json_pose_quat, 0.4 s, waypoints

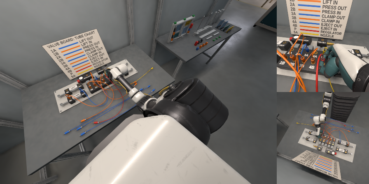R 585 -215 59, 20 51 -84, 94 -35 2, 3, tips 21 34 107, 18 57 109, 7 46 63, -10 43 56, -22 42 51. Base. Head -45 60. Camera 37 -49 695, 35 -35 -87, -71 -71 0
{"arm": {"position": [0.585, -0.215, 0.059], "rotation": [0.157, -0.785, -0.550, -0.238], "gripper": 0.003, "thumb": [0.021, 0.034, 0.107], "index": [0.018, 0.057, 0.109], "middle": [0.007, 0.046, 0.063], "ring": [-0.010, 0.043, 0.056], "little": [-0.022, 0.042, 0.051]}, "base": [0.000, 0.000, 0.000], "head": [-0.784, 1.047]}

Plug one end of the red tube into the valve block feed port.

{"arm": {"position": [0.581, -0.215, 0.037], "rotation": [0.162, -0.786, -0.550, -0.231], "gripper": 0.000, "thumb": [0.021, 0.056, 0.093], "index": [0.023, 0.037, 0.094], "little": [-0.021, 0.041, 0.051]}}
